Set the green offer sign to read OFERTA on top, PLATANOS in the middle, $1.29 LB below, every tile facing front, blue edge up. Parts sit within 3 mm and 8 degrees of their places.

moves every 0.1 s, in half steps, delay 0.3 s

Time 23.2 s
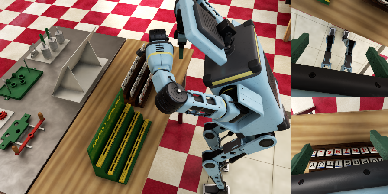C547 R539752564499600500485500401111e557712638 L503742506499600499516501599110e514703432

hold
R500496500e492510499 L500494500e493508501
R502484499e476520496 L502482499e484516505
R500468500e471520492 L500468500e479514509
R500454500501500502500e471510490 L500454500501500502500e484502512
R502444499e475502484 L503444500e488492514
R503450500e482492487 L502448499500500503500e494484512
R503454500e491484489 L500452500e499476511
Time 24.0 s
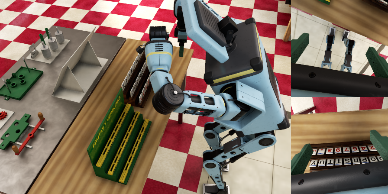C547 R539748564499600500485500401111e553715637 L503738506499600499516501599110e512705433

R500458500500500500500e495480491 L500456500e502474509
R500462500e498480491 L503460500e503474508
R500466500e501480492 L502466499e505474503
R502462499501500502500e503480490 L500462500e507472505
R500460500e505476491 L500460500e509470505
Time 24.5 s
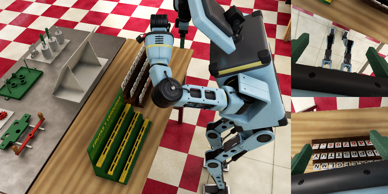C547 R539734564498600500485500401111e549712634 L504723506497600500516501599110e511700436

R500462500500500500500e512472493 L500464500e512472506
R500470500e520470497 L498472501e512476506
R498480501500500497500e526472500 L496480501500500497500e514482504
R496498501499500496500 L493500501e507500505
R496506501 L496508501
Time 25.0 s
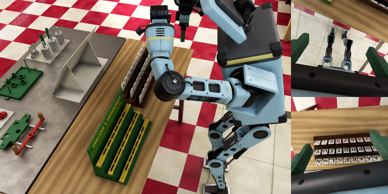C547 R539723564498600501485500401111e551706631 L504713506497600500516501599110e513693437

hold
hold
L503494500500500500500
hold
B501502501
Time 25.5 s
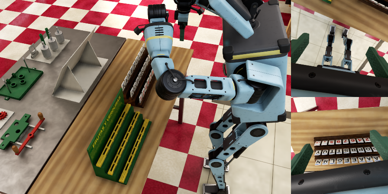C547 R538723564500600500485500401111e554703631 L503713506499600499516501599110e514692438

B502505503
B504509506
L499498496 B506514509
B507519512
B509523515
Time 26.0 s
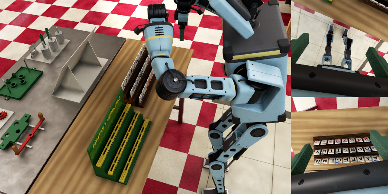C547 R538723563500600500485500401111e553703630 L502713505500600499515501599110e514692437

B510526517
B512529519
B513531520
B513534522
B514536523
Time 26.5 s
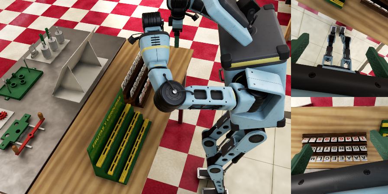C547 R529722548500600500491500400111e542703618 L497713488499600499510501599110e512691423

B515538524
B515538525
B515539526
B515539525
B515538524
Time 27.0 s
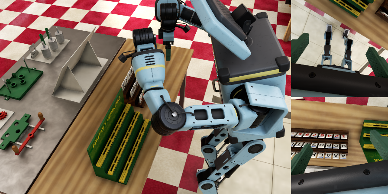C547 R517722526500600500498500400111e524703594 L490712463499600499503501600110e510691398

B514536524
B514535523
B513533521
B512531519
B511527518
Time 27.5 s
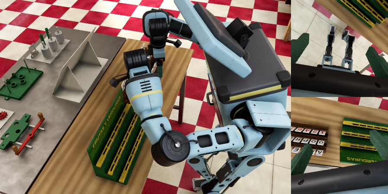C547 R504722495500600500508500400111e505703567 L484713430500600499492501600110e510691370

B510524516
B508520513
B506516511
B505512508
B503508505
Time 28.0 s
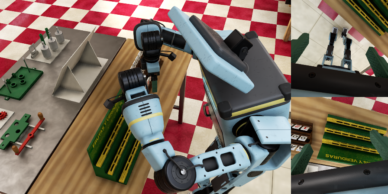C547 R498722475500600500515500401111e493703544 L481713409500600499486500599110e512691348

hold
hold
hold
R494514518500502500492e511498524 L504500499501502502500
R485530532500506500484e525496551 L508502491505506503500e515494478
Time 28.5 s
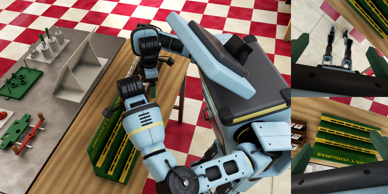C547 R496722467500600500517500401111e489703536 L481713400500600499484500599110e514691340

R477546551500520500500e544492575 L513504487509510505500e526490462
R474554564500532500491e557488585 L517502486512514508500e532488454
R473556565500542500500e557488578 L520506484513516510500e536494449
R475550558500546500492e549500561 L521506481513516510500e537496450
R477544549500548500500e539512546 L521504481515516509500e535506451
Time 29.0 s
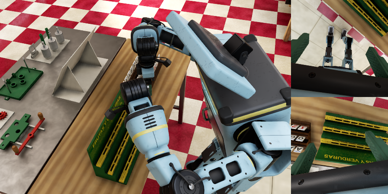C547 R492730475500600500507500400088e495702545 L483713399497600504489496599110e516690336

R479540545501550502492 L521502481516518510500
R482540542501550502500 L522506483515518509500
R484536541501548502492 L523504481513516510500
R484534541500548500500 L522504483513516510500
R484532538500548500492 L522504483515518509500
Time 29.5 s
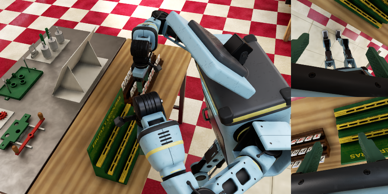C547 R486742489500600500464500407070e507703561 L489715394489598518506482598110e526691323

R483534537500548500500 L522504483515518509500
R483532537501548502492 L523504481513516510500
R484532538501548502500 L523504481513516510500
R486532537500548500491 L523504481515516509500
R484534538500548500500 L522504483515516509500
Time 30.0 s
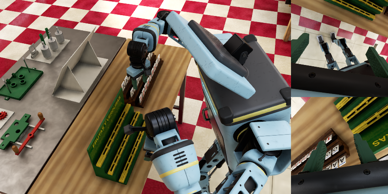C547 R482752500500600500427500432047e514708568 L495716390484593533523471593110e535698312

R483534539500548500492 L522504483513518510500
R484536541500548500500 L523504481513518510500
R484538541501550502492e524502514 L523502481515516509500
R484540544501548502500 L523502481515516509500
R479542547501548502500 L523502481513518510500
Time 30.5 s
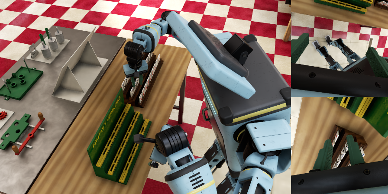C547 R477761510500600499404500471029e521711573 L501717385482586547541463584110e547705304

R477552554500548500500 L522504483513518510500
R475558561500546500500 L522502483515516509500
R475560561500536500500 L520504484513514507500
R478556553501522502500 L520504487511512507500
R485546535501510502500 L514502489508510507500
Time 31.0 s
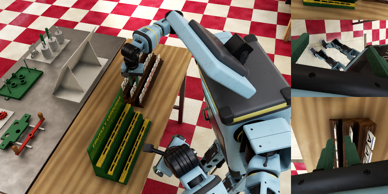C547 R471773522500600499401500516021e527713576 L507717380483578560557457571110e561710297

R492532519 L509500493505506503500
R498516507
L502502499500502500500
R500500500 L500500500
hold
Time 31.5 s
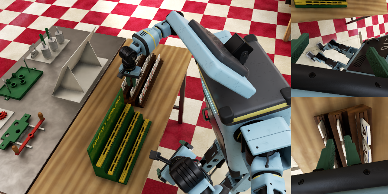C547 R467785532500600500405500530021e529716577 L511718377485572568565455562110e572712295

hold
hold
R499500498
hold
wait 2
R498520494
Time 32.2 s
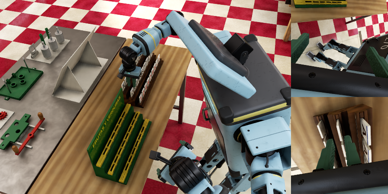C547 R467785532500600500405500530021e529716577 L511718377486572568565455561110e572712295

R495540491
R497542492
R498530497
R501520502 L500500500
R501512502500500500480
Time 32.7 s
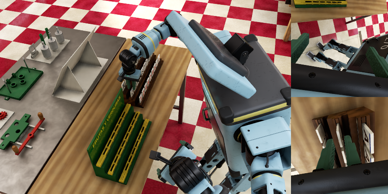C547 R466789531500600500405500530021e528717576 L512718377486572568565455561110e572712295

hold
hold
hold
R500496500
R500478500
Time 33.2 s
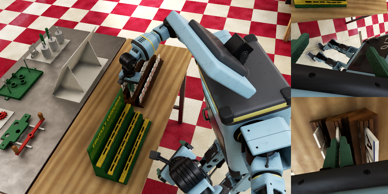C547 R466794531500600500405500530005e527718575 L511718377486572568565455561110e572712295

R500456497
R500426490
R503408478
R508420440499500498500e480480491
R513450400e452488475
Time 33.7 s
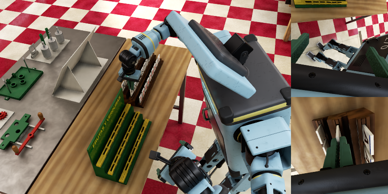C547 R466788531500600500405500530005e527717576 L511718377486572568565455561110e572712295

R504476377500502500500e428498458
R493492373e416504442 Le504496499
R478494372
R466496374
R460500376500500500500
